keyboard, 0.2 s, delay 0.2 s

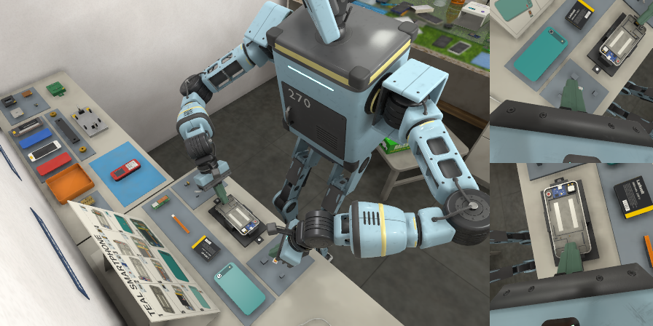R -108 940 669, 33 87 -38, -75 -1 -66, 0. L 46 890 445, -48 87 15, 33 1 94, 0. Base. Camera 1845, -3 75 66, 100 4 0

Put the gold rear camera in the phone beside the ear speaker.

R> a12 r5 w8 k1 e6 l1 z22
